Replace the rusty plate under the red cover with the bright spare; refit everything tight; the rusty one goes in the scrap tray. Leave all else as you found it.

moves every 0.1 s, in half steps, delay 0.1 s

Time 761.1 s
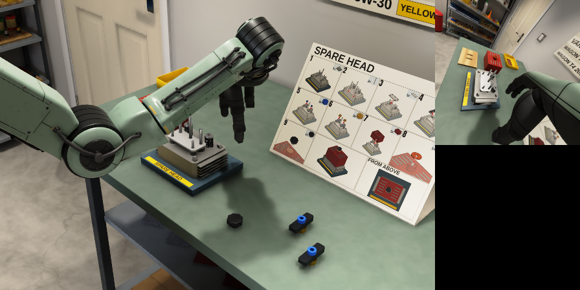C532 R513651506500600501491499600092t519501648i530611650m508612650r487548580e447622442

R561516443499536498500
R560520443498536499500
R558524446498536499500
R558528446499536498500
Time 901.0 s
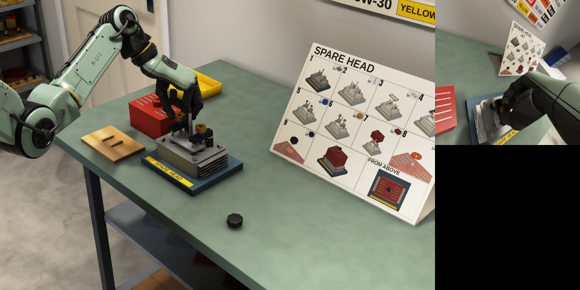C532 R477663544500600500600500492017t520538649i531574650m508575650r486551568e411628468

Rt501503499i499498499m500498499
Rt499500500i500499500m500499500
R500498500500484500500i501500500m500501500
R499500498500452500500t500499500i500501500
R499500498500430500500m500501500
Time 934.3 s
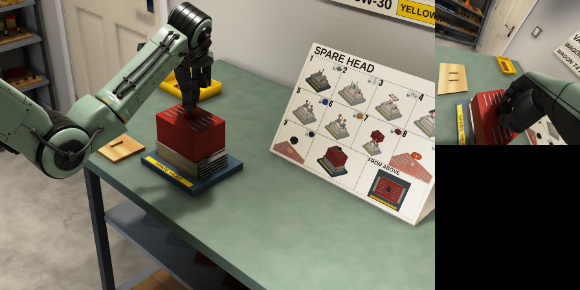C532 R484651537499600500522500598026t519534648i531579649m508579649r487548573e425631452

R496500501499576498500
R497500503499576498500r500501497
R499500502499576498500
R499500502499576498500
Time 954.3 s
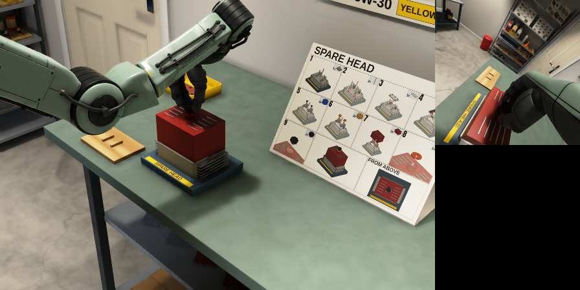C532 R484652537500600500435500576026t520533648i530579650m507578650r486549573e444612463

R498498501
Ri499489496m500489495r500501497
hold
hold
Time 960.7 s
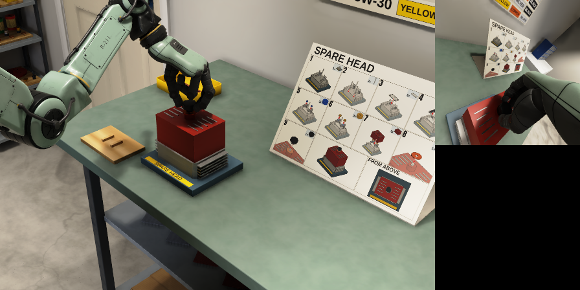C532 R483652538500600500599500487029t519532648i531581650m507580649r486552567e414628466

R498500499500420500500t500498500i500502500m500502500
R498500501500422500500t500495500i500504500m500505500r500499502
R500502500502424501500i500505499m501506499r500497507
R502500499502426501500m501505500r500497508
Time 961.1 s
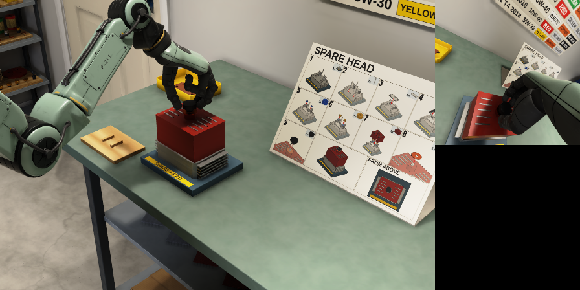C532 R483652538500600499589500546036t519529648i531584650m507584650r486552568e415634456

R501500498502426499500i499501500m501501500r500497508
R501500498500424500500r500499506
R502502499501424502500t501499500
R504500499501426502500
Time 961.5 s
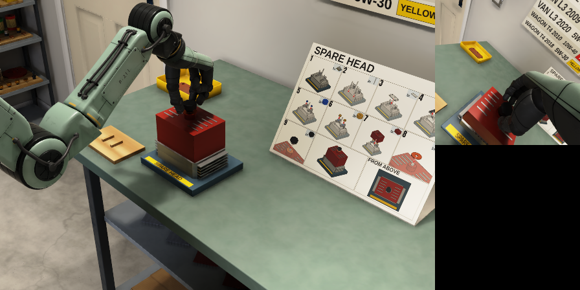C532 R483652538501600499548500588040t519527648i530586650m508586649r486548578e422633452

R503500497501424502500r500500501
R502500499501422502500t500501500i500498500m500499500
R502500499499420502500t500504500i500495500m500496500
R502500499499418502500t500508500
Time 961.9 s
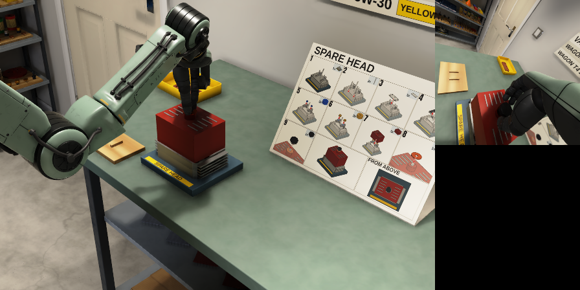C532 R483652538501600500491500600039t519527648i530585650m508585649r486548579e433625455

R502500499499420502500t500505500i500495500m500496500
R502500499499426502500t500498500i500495500m500496500
R500498500499450502500m500496500
Ri501500500m500496500
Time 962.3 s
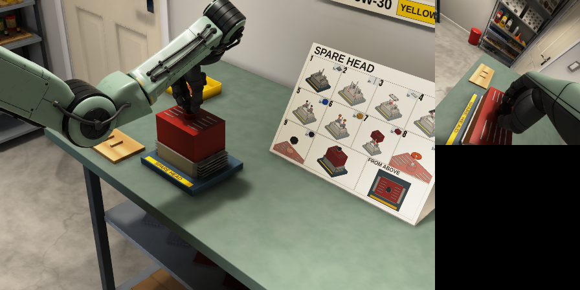C532 R484652538501600501438500579031t520529648i530579650m508580649r486548579e443613463

Rt500508499i500496499m500499499r500500499
R499500498500500500500t501517497i499493498m500496498r500500497
Rt502523495i498490497m499493497r500500496
Rt501516496i499492497m500494497
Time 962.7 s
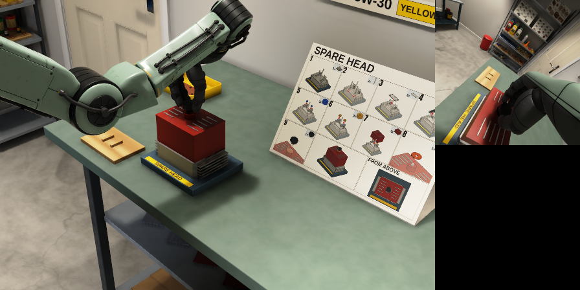C532 R484652538500600500435500576027t519532648i531578650m508579649r486548578e444613463

Rt501516496i499490497m500492497r500500497
Rr500500497
Rr500500497
Ri498491498r500501497
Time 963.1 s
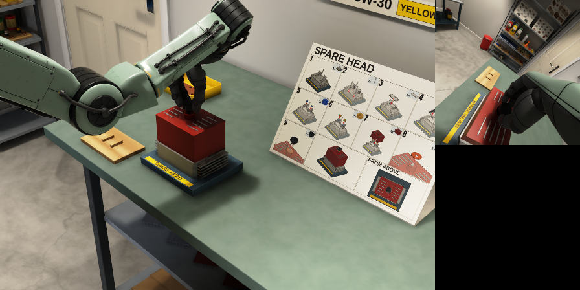C532 R484652538500600500435500576026t519532648i531577649m508578649r486548574e444613463

R500502500m499493498r500501497
hold
Rt502518495i499490497m499492497r500501497
Rt502520495i499489497m500491497
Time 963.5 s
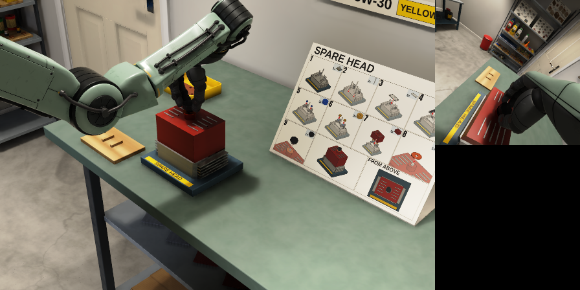C532 R484652537500600500435500576026t519532648i530577650m508578649r486549570e444613463

R500502500500512500500t503524493i498487496m500489496r500501498
R500502500500540500500r500502499
R500502500500564500500
R500502500500578500500
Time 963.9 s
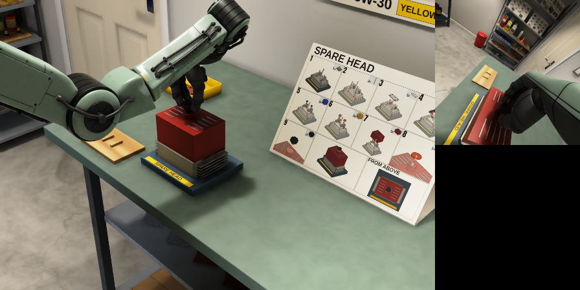C532 R484652538500600500452500588026t519532648i531577650m508578649r486551568e439619459

R498502501500582500500
R498502501500582500500
R498502501500580500500
R498502499500578500500
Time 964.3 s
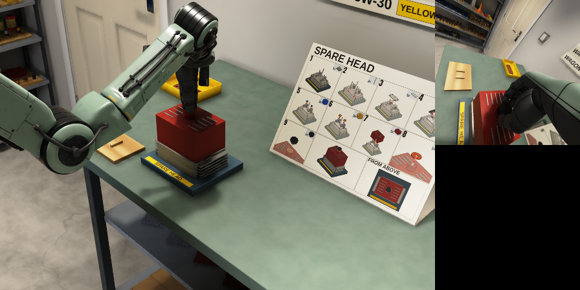C532 R484652538500600500511500599026t519532648i531577650m508578649r486552568e427630453

R498502499499578498500
R498502501499578498500
R498502499500576500500
R498502499500576500500
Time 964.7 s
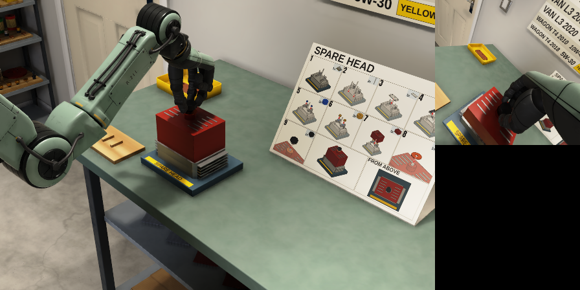C532 R484652538499600500565500576026t519533648i531577650m508578649r486552568e418634453

R498502501499576498500
R498502501498576499500
R498502501498578501500
R496502501498580501500
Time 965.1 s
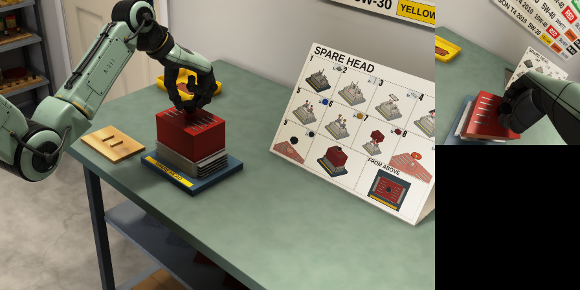C532 R484652538500600501596500528026t519533648i531577650m508578649r486552568e414631461

R496502501498582501500
R496502501498574499500t502515496i499492498m500493498
R496502501498542499500t500504499i500498499m500498499
R496502501498502501500t500499500i500501500m500501500
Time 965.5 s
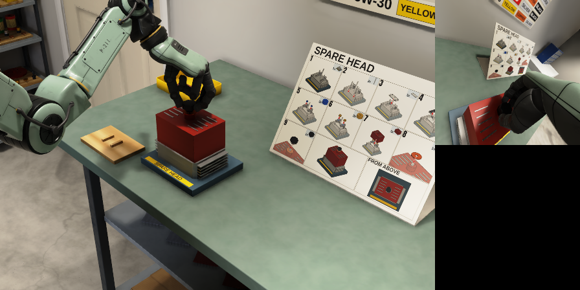C532 R484652538500600500596500473026t519533648i531578650m508579649r486552568e415624471

R498502499501460502500
R498502499501430502500t500499500i499500500
R498502499500420500500t500499500i499500500m500500499
R500500500500420500500t500496500i500502500m500503500
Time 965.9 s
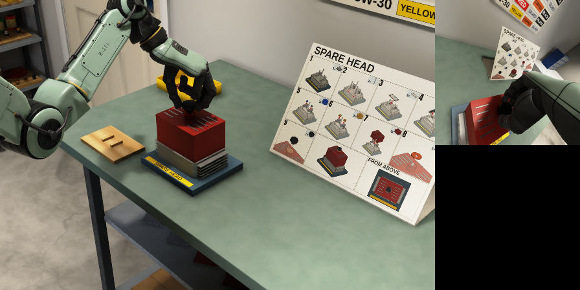C532 R483652538500600500600500508030t519531648i531580650m508580649r486552568e414631462

R498500501502420499500t500494500i500506499m500506500r500498504
R498500501502422499500t500496500i500506499m500506500r500499506
R501500498502424501500i500504500m500503501r500499506
R503498497502426501500r500499507
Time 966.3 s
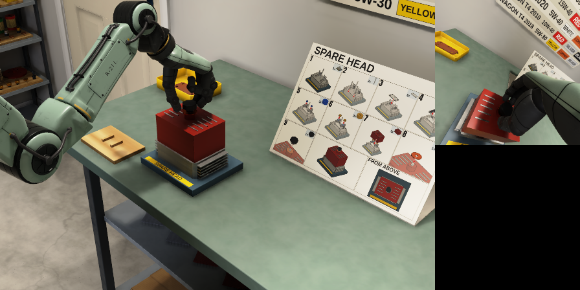C532 R483652538500600499582500558040t519526648i530585649m508585649r486550571e416634455

R501500498501426502500i500499500
R502500499501424502500i500499500r500498505
R502500499502424501500
R502500499502422501500
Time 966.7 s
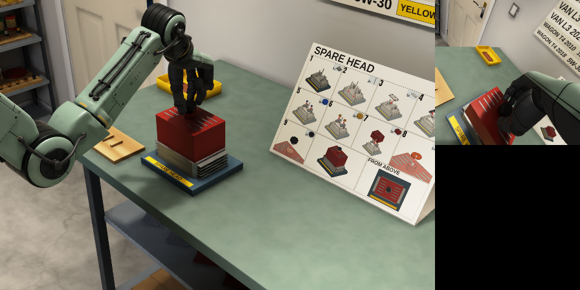C532 R483652538500600499530501595041t519526648i530586650m508586650r486549579e425631453

R504498499501420502500t501502500i500498500m501496499
R504498499501420502500t501506500i500495500m501494499
R502500499501420502500t500509501m500495500
R500500500500422500500t500503500i500495500m500496500
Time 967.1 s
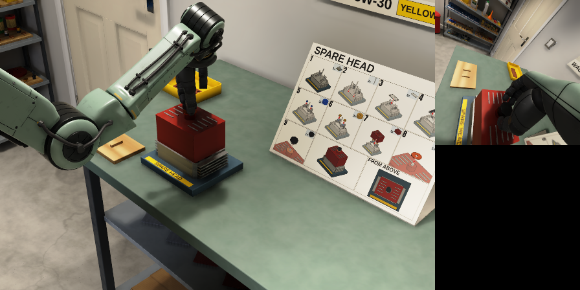C532 R484652538501600500469500595034t520530648i530583650m509582649r486548580e438621458

R500498500500432500500t500497500i500495500m500496500
R500498500499462502500t500502499i501500500m500499500
R500498500499498502500t501513498i500496499m500496499r500501498
R499498498498536501500t502523495i499492498m499492497r500500496
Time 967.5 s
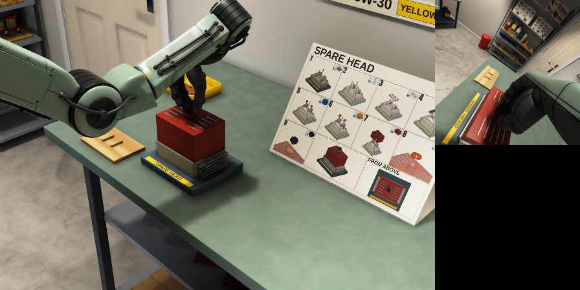C532 R484652538500600500436500577031t520530649i531580650m508579650r486548580e443613462

R498498499500564500500t502527492i498489496m499489495
R496500499502576499500i498488496r500500496
R496500501500582500500t503525492i498487496m500487495r500500497
R497498503500582500500r500500497
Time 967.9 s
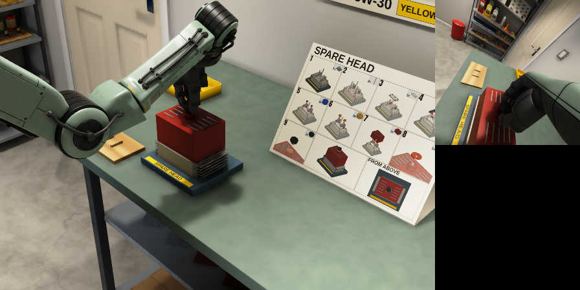C532 R484652537500600500479500598026t518534648i531579649m508579649r486548575e433626455

R498498501500580500500r500501497
R498498501500578500500i498488497r500501497
R496498501499578498500
R497498503499576498500r500501497
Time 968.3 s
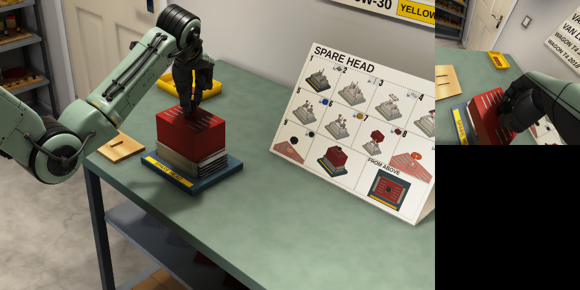C532 R484652537499600500539501592026t518534648i531579650m508579649r486549571e422633452

R497498503499576498500
R497498503499576498500
R499500502499576498500t505525492r500502498
R499498502500576500500
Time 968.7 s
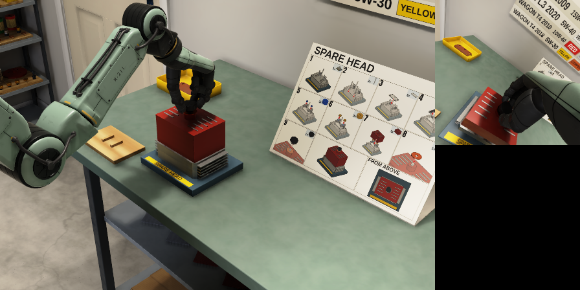C532 R484652537500600500579500561026t518534648i531579650m508579649r486550569e416634454

R499498502500578500500
R499500502498580499500
R499500502498582499500
R499498502498574501500
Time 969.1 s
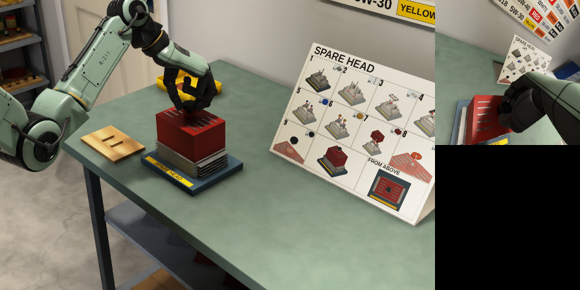C532 R484652537500600501600500499026t519534648i531579650m508579649r486552567e414628466

R499498502498544501500
hold
hold
R499498502500500500500t504524493
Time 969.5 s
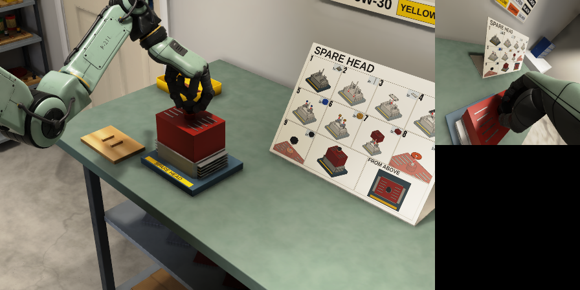C532 R483652538500600500596500472026t519534648i531579650m508579649r486552567e415625471

R499498502500502500500t502512497i499494498m500494498
R499498502500496500500t499500500i500500501m500499500
R499500502500464500500t500499500i500501500m500501500
R498500501500432500500
